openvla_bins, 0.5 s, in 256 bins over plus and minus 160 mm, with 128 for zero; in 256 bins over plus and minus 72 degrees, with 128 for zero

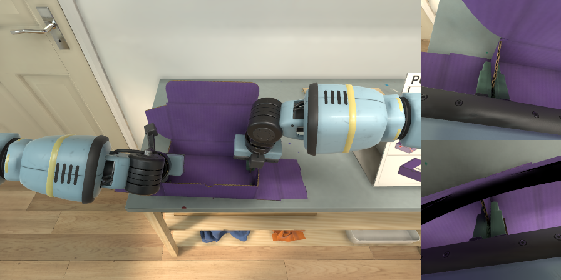R 116 74 594, 2 54 84, 99 8 -7, 2. L -116 51 615, 7 -6 100, 100 8 -6, 3. Base. Head 0 50. Camera 526, 0 -65 -76

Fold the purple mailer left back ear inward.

128 124 123 128 128 128 52 128 128 128 128 128 128 7 128 128 128 128 128
